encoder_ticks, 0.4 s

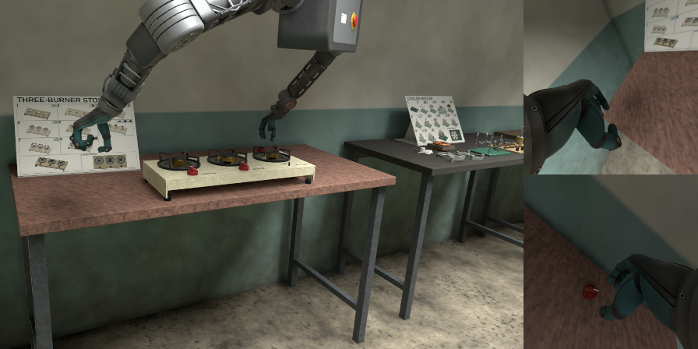R joints 24 73 -73 67 27 -11 78, 418 -654 71, 0 0 -100, 90 -44 0, 48, tips 15 16 124, 24 78 125, 6 78 125, -10 40 66. L joints 28 70 -62 106 21 -53 82, 487 399 177, 0 -1 -100, -92 -39 0, 18, tips 17 -24 106, 17 -71 107, 6 -43 74, -10 -40 66. Torso joints 587. Base. Camera -439 1311 490, 39 -88 -27, -90 -42 6
2322,2880,1218,2814,2361,1923,2935,48,15,16,124,24,78,125,6,78,125,-10,40,66,2367,2846,1342,3259,2287,1448,2979,18,17,-24,106,17,-71,107,6,-43,74,-10,-40,66,587,0,0,2048

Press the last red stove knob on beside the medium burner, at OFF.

2333,2834,1219,2771,2357,1926,2922,48,15,16,124,24,78,125,6,78,125,-10,40,66,2367,2846,1341,3260,2287,1448,2979,19,17,-24,106,17,-71,107,6,-43,74,-10,-40,66,587,0,0,2048
